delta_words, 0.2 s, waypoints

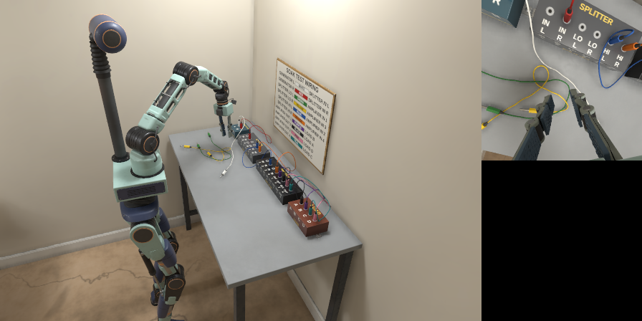R -83 947 1791, 11 99 -4, 84 -11 -53, 33. Base. Camera 1098, 0 54 84, 100 0 0

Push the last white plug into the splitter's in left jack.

R right 3 down 10 near 58 tipnear 11 ccw 3 tipleft 8 B500500500
